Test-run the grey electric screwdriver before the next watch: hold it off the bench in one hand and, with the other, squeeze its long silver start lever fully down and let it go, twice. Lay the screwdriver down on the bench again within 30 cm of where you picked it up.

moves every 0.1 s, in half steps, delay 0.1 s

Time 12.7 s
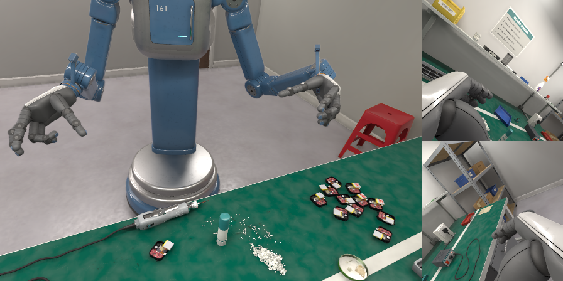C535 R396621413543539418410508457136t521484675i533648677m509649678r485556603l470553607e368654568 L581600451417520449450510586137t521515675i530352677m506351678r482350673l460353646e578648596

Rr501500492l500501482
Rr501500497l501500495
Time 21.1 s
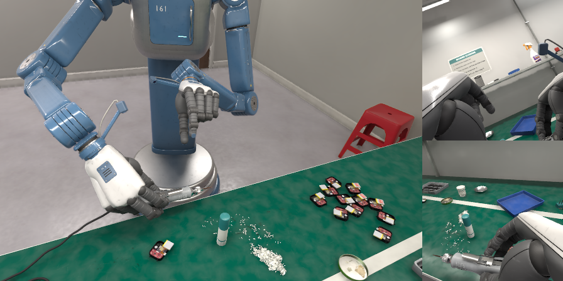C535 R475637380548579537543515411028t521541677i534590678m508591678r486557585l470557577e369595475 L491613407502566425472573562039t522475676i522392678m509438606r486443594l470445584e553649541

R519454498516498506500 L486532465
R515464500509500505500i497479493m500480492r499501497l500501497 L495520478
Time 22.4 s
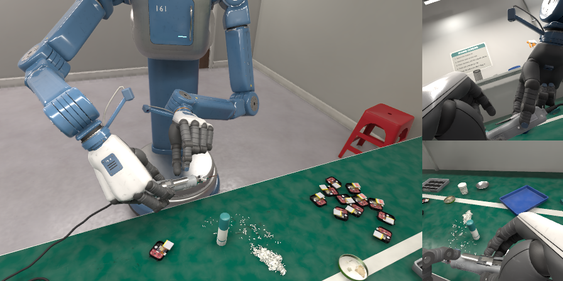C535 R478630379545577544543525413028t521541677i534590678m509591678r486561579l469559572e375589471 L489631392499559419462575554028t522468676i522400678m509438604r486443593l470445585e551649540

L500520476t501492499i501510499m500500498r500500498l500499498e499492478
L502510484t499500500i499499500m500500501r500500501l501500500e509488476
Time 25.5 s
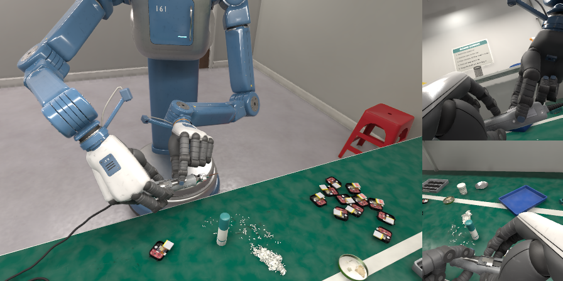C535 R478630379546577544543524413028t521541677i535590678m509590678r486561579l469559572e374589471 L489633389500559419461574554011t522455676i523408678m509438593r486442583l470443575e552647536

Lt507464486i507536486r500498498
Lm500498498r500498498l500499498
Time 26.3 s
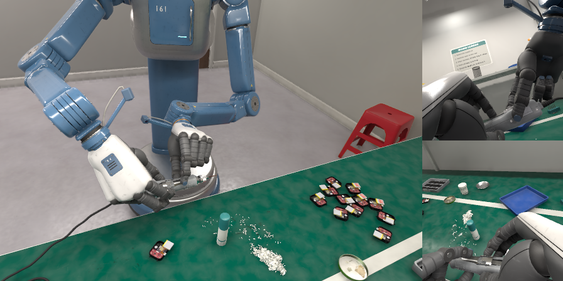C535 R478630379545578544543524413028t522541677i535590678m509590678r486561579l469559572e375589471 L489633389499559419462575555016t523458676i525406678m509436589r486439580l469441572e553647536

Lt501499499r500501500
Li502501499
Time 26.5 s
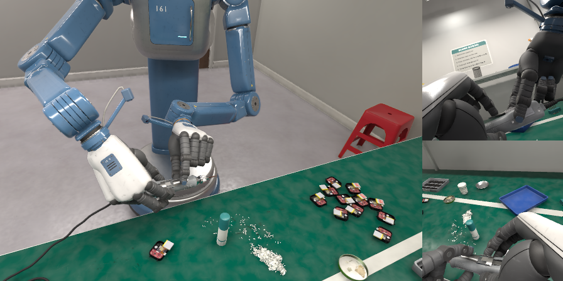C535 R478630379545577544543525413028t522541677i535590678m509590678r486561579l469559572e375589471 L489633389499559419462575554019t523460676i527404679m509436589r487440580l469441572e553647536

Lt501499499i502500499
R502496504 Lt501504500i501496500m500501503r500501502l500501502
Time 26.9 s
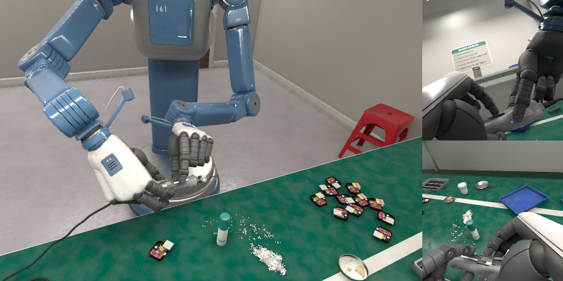C535 R478630379545577544543525413028t522541677i535590678m509590678r486561579l469559572e375589471 L489633389499559419462575554022t524462676i529401678m509437591r486441581l469442573e552647536

L501498502t498506501i495496500m500500509l501502508
Lt498499501i496499500m500501509r499501511l501502509
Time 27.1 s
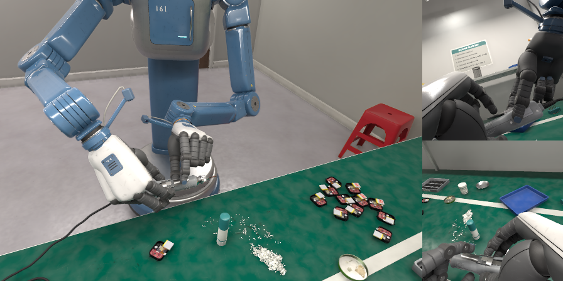C535 R478630379545577544543525413028t522541677i534590678m509590678r486561579l469559572e375589471 L489633389499559419462575554032t523469676i524395678m509437597r487442585l469443576e552647536

L503498503t499494500i498504500l501501507
L506500504t500493500i499505500
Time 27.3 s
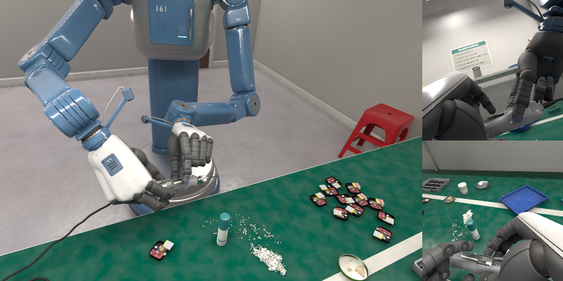C535 R478630379545577544543525413028t522541677i534590678m509590678r486561579l469559572e375589471 L489633389499559419462575554031t522469677i522395678m509438603r486443592l469444583e553647536

L508500503t500494500i500506500r500500501
Lt500496500i500506500
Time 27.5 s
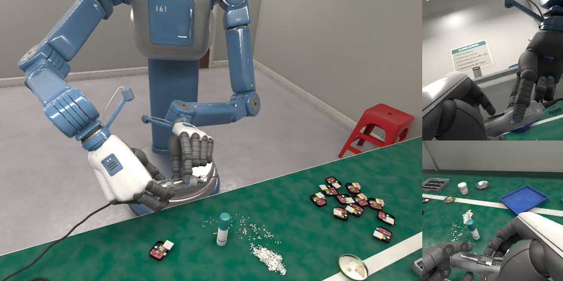C535 R478630379545577544543525413028t522541677i534590678m509590678r486561579l469559572e375589471 L489633389499559419462575555024t522464677i522398678m509438605r486443594l469445585e553647537

Lt500496500i500506500
Lt500496500i500506500
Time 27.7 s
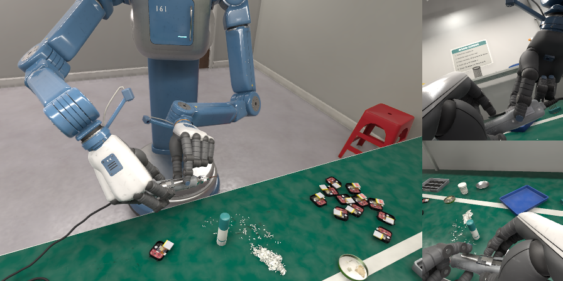C535 R478630379545577544543525413028t522541677i534590678m509590678r486561579l469559572e375589471 L490633389499559419462575555020t522462677i522402679m509438605r486443594l470445585e553647537

Lt500498499i500504499
Lt501483495i502518495m500500498r500500497l501500498
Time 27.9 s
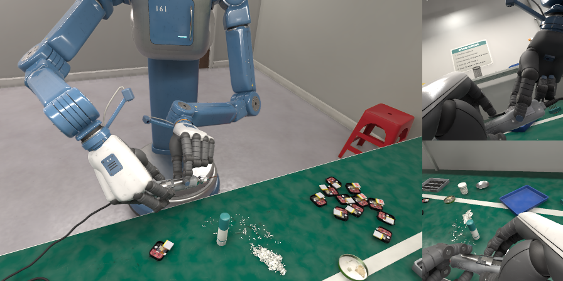C535 R478630379545577544543525413028t522541677i534590678m509590678r486561579l469559572e375589471 L490633389499559419462575554019t522461677i522403679m509438605r486443594l470445585e553647537

Lt502468489i504532489m500500495r500500496l501499496
Lt504460485i506539485r500500496
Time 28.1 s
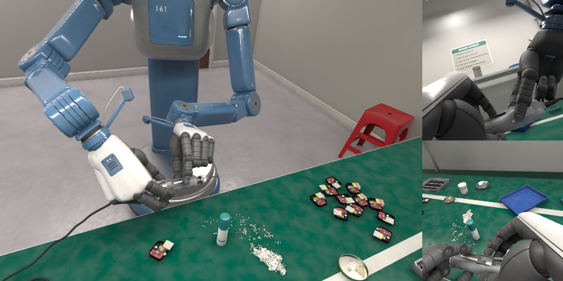C535 R478630379545577544543525413028t522541677i534590678m509590678r486561579l469559572e375589471 L490633389499559419462575555016t522459676i522406678m509438604r486443592l470444583e553647537

Lm500500495r500500496l501499496
Lt504463486i506537485m500500496r500500496l501499497
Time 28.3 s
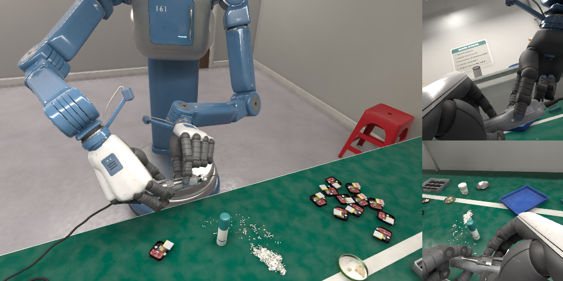C535 R478630379545577544543524413028t522541677i534590678m509590678r486561579l469559572e375589471 L490633389499559419462575555012t522456675i523408678m509438600r486443590l470444581e553647537

Lm500500496r500499496l501499497
Lm500500496r500499496l500499497
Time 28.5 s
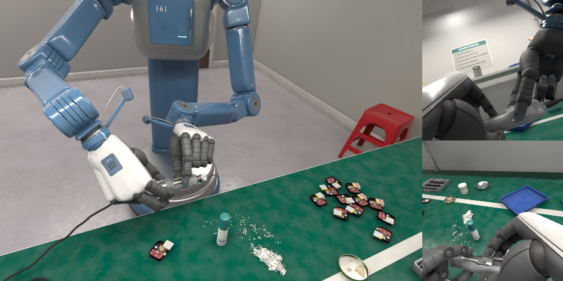C535 R478630379546577544543524413028t522541677i534590678m509590678r486561579l469559572e375589471 L490633389499559419462575555012t522456676i522408677m509438597r486443587l470443578e553647537

Lm500500496r500499496l500499497
R499498503500500500500 L502496504m500500496r500499496l500499497
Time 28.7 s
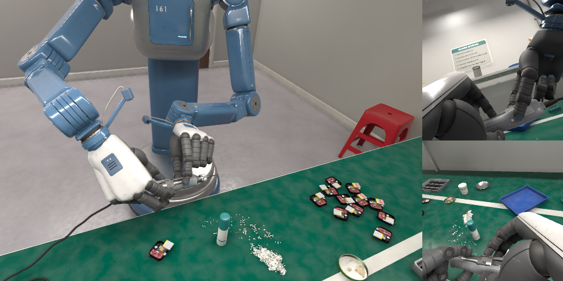C535 R478630379546577544543524413028t522541677i534590678m509590678r486561579l469559572e375589471 L490633389499559419462575555012t522456676i521408677m509438595r486442585l470442576e553647537

Lm500499496r500499496l500499497
hold
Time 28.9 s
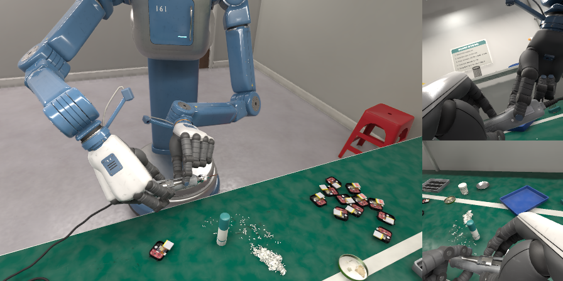C535 R478630379546577544543524413028t522541677i534590678m509590678r486561579l469559572e375589471 L490633389499559419462575555012t522456676i522408677m510438591r486441582l469441574e553647537

R501496502 Lm500498498r499498498l500499498
hold
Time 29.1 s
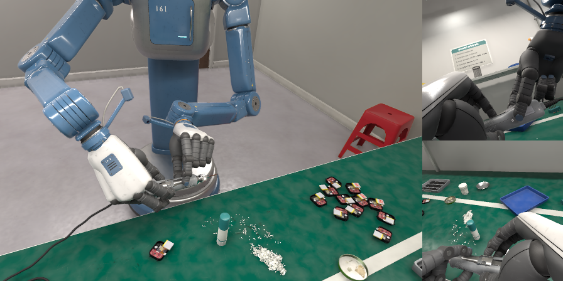C535 R478630379546577544543524413028t522541677i534590678m509590678r486561579l469559572e375589471 L490633389499559419462575555013t522456676i522408677m510437590r486441580l469441573e553647537

hold
hold
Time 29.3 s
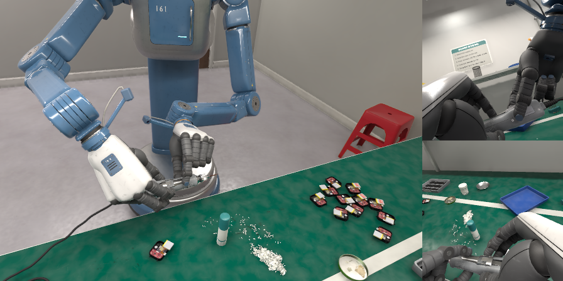C535 R478630379546577544543524413028t522541677i534590678m509590678r486561579l469559572e375589471 L490633389499559419462575555013t522456676i522408677m510436589r486440580l469440572e553647537

Lt503472490i505528490
L500496504t501490498i502510498
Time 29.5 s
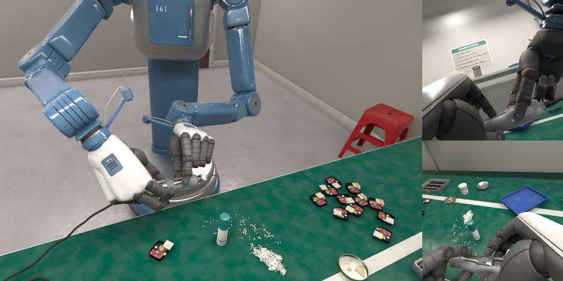C535 R478630379546577544543524413028t522541677i534590678m509590678r486561579l469559572e375589471 L490633389499559419462575555013t522456676i522408677m510436589r486440580l469440572e553647537

Lt500501500i499500500
L500496504i499500500
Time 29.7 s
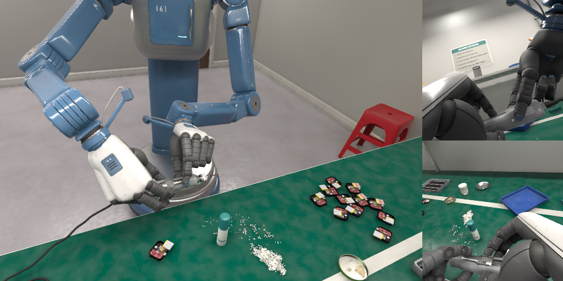C535 R478630379546577544543524413028t522541677i534590678m509590678r486561579l469559572e375589471 L490633389499559419462575555018t522459676i522405678m510436589r486440580l469440572e553647537

Ri496477492m499482493 Lt500499499i500501499
Lt500498499
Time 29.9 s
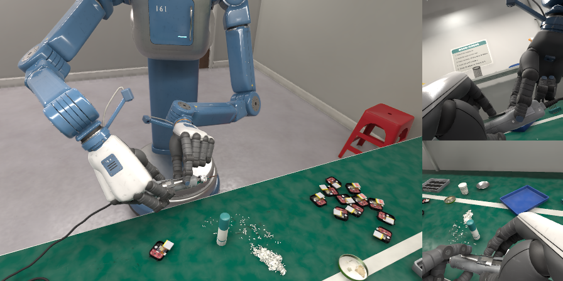C535 R478630379546577544543524413028t522541677i534590678m509590678r486561579l469559572e375589471 L490633389499559419462575554020t521461676i521403678m510436589r486440580l469440572e553647537

Lt500500499i500500499
Lt500506500i500496500m500501505r500501502l501502503
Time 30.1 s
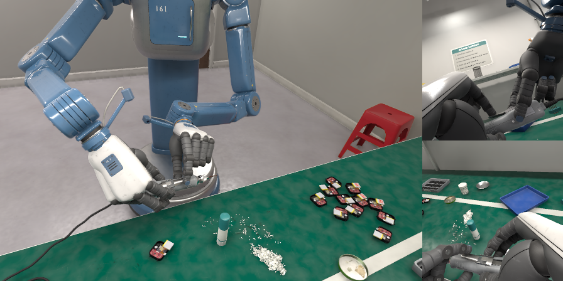C535 R478630379545577544543524413028t522541677i534590678m510590679r486561579l469559572e375589471 L490633389499559419462575554020t521461676i522403678m510436589r486440580l469440572e553647537

Lt500510500i500493500m500501508r500501505l500502505
Lt500508501i500493500m499500508r501504507l501503508
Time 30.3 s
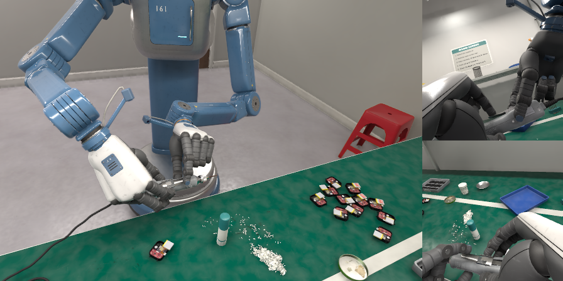C535 R478630379545577544543524413028t522541677i534590678m510590679r486561579l469559572e375589471 L490633389499559419462575554024t521464676i521401678m510437592r486441581l469442574e553647537

Lt500503501i500497500m499500508r500502509l500501505
Li500501500m500501507l500499504
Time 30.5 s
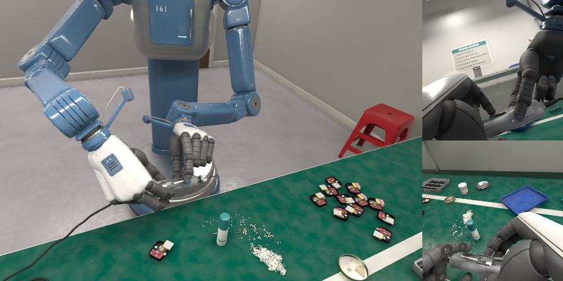C535 R478630379546577544543524413028t522541677i534590678m510590679r486561579l469559572e375589471 L490633389499559419462575554033t521470676i521396678m509437598r486443586l469443579e553647537

L500494504i500503500m500500503r500499505l500500502
L502486519i500502500m500500503r500500503l501500502
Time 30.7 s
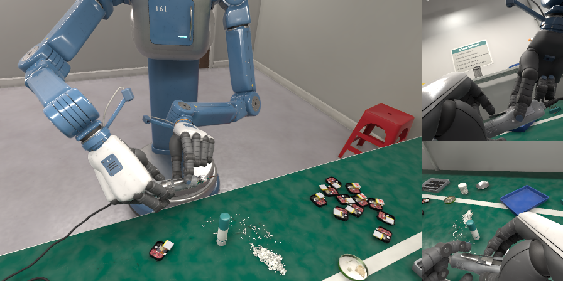C535 R478630379546577544543524413028t522541677i534590678m510590679r486561579l469559572e375589471 L490633389499559419462575555031t521469677i521396678m509438603r486443591l469443581e553647537

R499496503 L503474536m500500502
R497498503 L508460556r500500501l501501502e518504520
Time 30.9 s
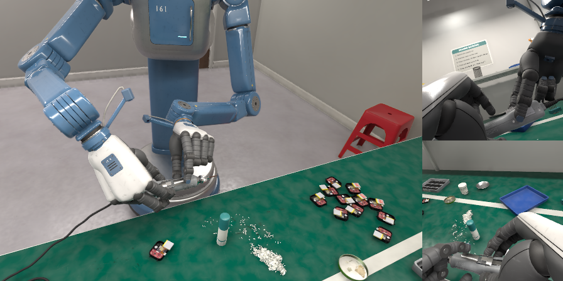C535 R478630379546577544543524413028t522541677i534590678m510590679r486561579l469559572e375589471 L490632392499559419462575554031t521469677i522397678m509438603r486443593l469443582e554648539

R495504502497500499500 L515450568m500500501e527502525
R492516501493500494500 L527446574e535502530
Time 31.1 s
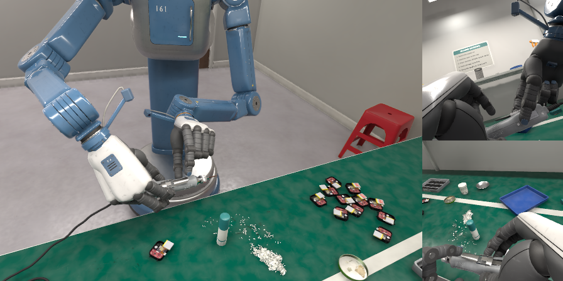C535 R478631379546577544543524413028t522541677i534590678m510590679r486561579l469559572e374590471 L491627397499559419462575554030t521469677i522397678m509438604r486443593l470444583e557648542

R487528501491502491500e486526517 L534448575m500500501l500501501e540500535
R482544504487502486500e476542529 L540454565e543498531
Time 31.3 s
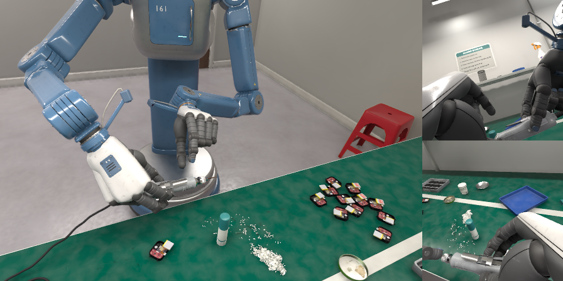C535 R477633379547578542544521412028t522541677i534590678m510590679r486561579l469559572e372592473 L494622405499559419462575554030t521469677i522397678m509438605r486443593l470444584e561648546

R482550504480502480500e472556539 L542462554e541496528
R481562506477504478500 L539474537e536494521
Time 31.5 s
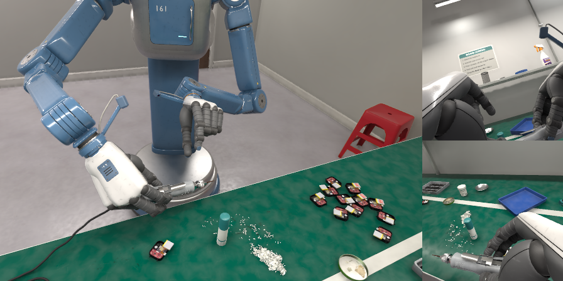C535 R475638379551578538544514411028t522541677i534590678m510590679r486561579l469559572e369597477 L498618411499559419462575554030t521469677i522397678m509438605r486443593l469445584e566648549

R485566507476504476500 L532482527e529494515
R487570506479504479500 L524486520e522494510
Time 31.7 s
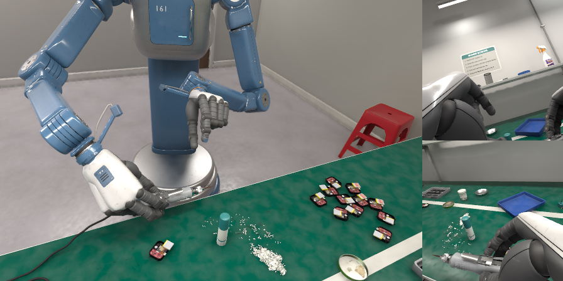C535 R474644379557576530544503410028t522541677i534590678m510590679r486561579l469559572e366605483 L502615415499559419462575555030t521469677i522397678m509438605r486443593l469445584e569647551

R491568504484504483500 L519490513
R495554504491502489500 L512492508
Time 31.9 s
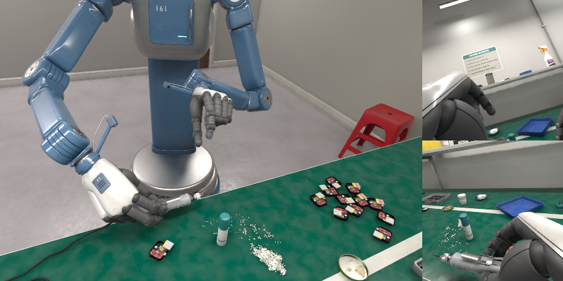C535 R473652379562574524543493410028t522541677i534590678m510590679r486561579l469559572e366611487 L504614416499559419462575555030t521469677i522397678m509438605r486443593l469445584e571647552

R497540503
R498522501
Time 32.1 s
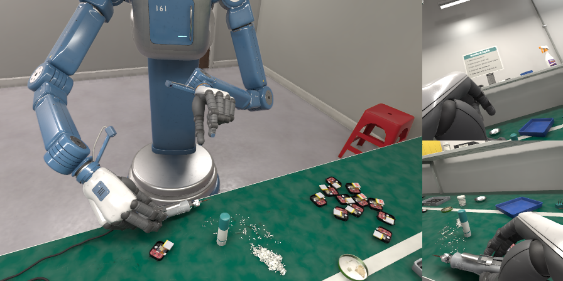C535 R473657379565573522542490410028t522541677i534590678m510590679r486561579l469559572e367614489 L505614417499559419462575555030t521469677i522397678m509438605r486443593l469445584e571647552

R501510502t506540485i496476491
hold
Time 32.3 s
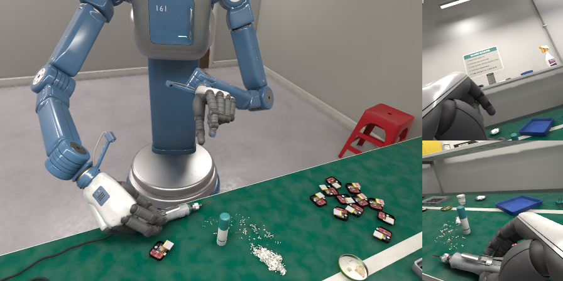C535 R472659379565573522542489410028t522541677i535590678m510590679r486561579l469559572e368614489 L505614417499559419462575555030t521469677i522397678m509438605r486443593l469445584e571647552

R502502504
hold
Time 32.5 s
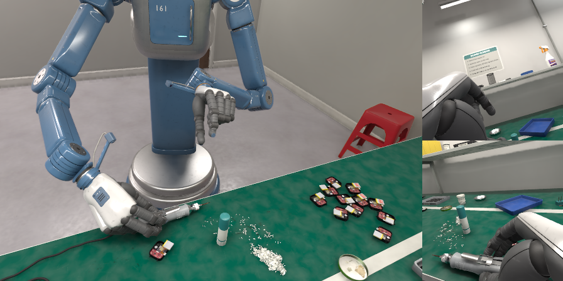C535 R472659379565573522542489410028t522541677i535590678m510590678r486561579l469559572e368614489 L505614417499559419462575555030t521469677i522397678m509438605r486443593l469445584e571647552

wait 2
R499504503t504531490i496482494m499487495
Rt501511497i499494498m500495498
Rt500499500i501500500m500501500
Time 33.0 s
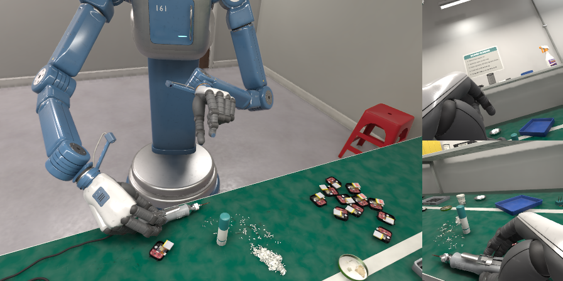C535 R472659379565573522542489410029t522540677i535590678m510591679r486561579l469559572e368614489 L505614417499559419462575555030t521469677i522397678m509438605r486443593l469445584e571647552

Ri500501500
Rm500501500
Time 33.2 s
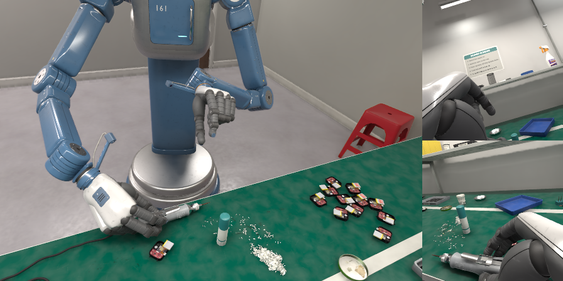C535 R472660379565573522542489410032t523538677i536591678m510592679r486561579l469559572e368614489 L505614417499559419462575555030t521469677i522397678m509438605r486443593l469445584e571647552

Rt499500500i499501500
Rt499498500i500502500m500503500
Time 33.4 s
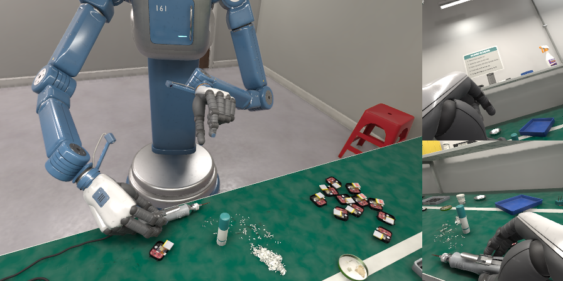C535 R472660379565573522542489410033t522538677i535593678m510592679r486561579l469559572e368614489 L505614417499559419462575555030t521469677i522397678m509438605r486443593l469445584e571647552

R502498504t499495499i500506499m500507499r500498503l501498503
R502488504t499492499i499510499m499511499r500498505l500498505
R499474503t499492500i499511500m499513500r500495507l501496506
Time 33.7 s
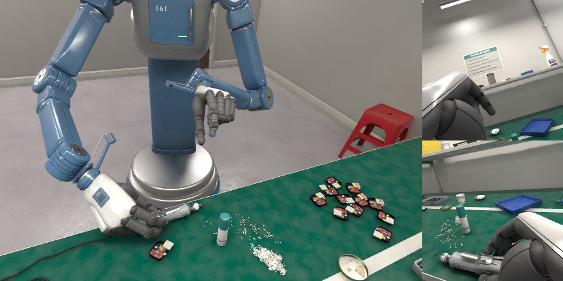C535 R472660379565573522542490410040t522535677i535596678m510597678r486560581l469558574e368614489 L505614417499559419462575555030t521469677i522397678m509438605r486443593l469445584e571647552

R494456501t500491500i499510500m499510500r500498508l501498507
R488440497t500491500i500509500m500508500r500500506l501500505
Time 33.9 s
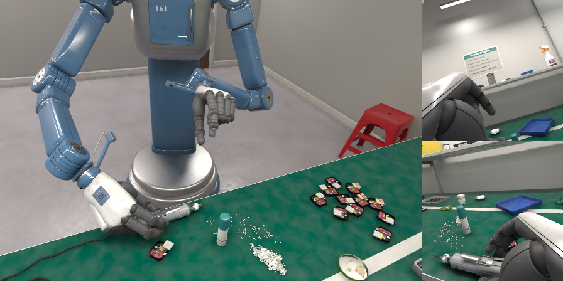C535 R472657379565573522542490410054t521530677i534604678m509605678r486557586l469555578e366613489 L505614417499559419462575555030t521469677i522397678m509438605r486443593l469445584e571647552

R479426492t500490500i500510500m500508500r500501505l500501504 L499498503
R469420490i500506500r500500503l501500503
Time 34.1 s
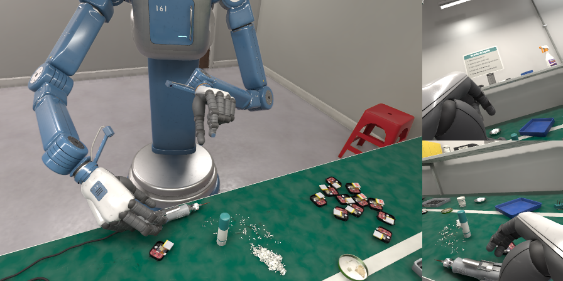C535 R471651378565573522542489410065t521524676i534610678m509610678r486558590l470556582e364611488 L505614417499559419462575555030t521469677i522397678m509438605r486443593l469445584e571647552

R467426491r500500503e477466484
R470436492r500500502
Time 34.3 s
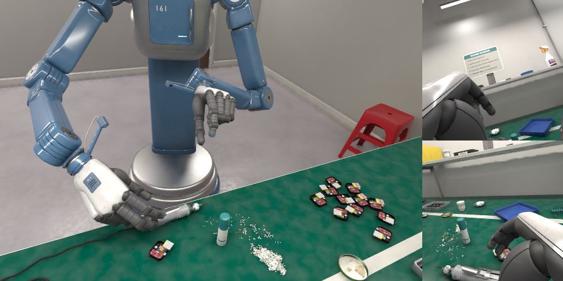C535 R466641377565573521542489410074t521519677i534614678m509614678r486557593l470555584e360608487 L505614417499559419462575555030t521469677i522397678m509438605r486443593l469445584e571647552

R478454495l500500501
R485468496
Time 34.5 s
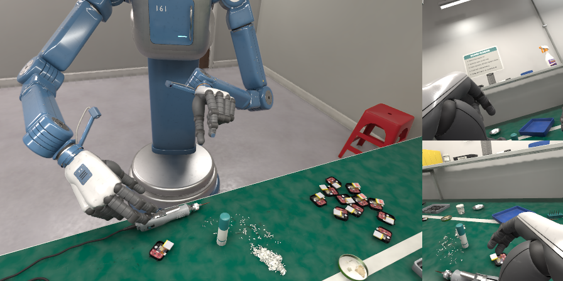C535 R464636376565573522542489410075t521518677i534614678m509615678r486557594l470555584e358605486 L505614417499559419462575555030t521469677i522397678m509438605r486443593l469445584e571647552

R493482499
hold
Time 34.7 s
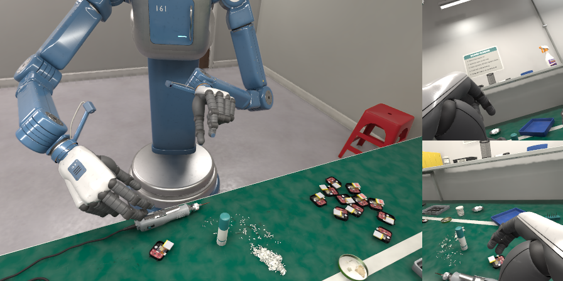C535 R463635376565573522542489410075t521518677i534614678m509615678r486557594l470555585e358604486 L505614417499559419462575555030t521469677i522397678m509438605r486443593l469445584e571647552

hold
hold
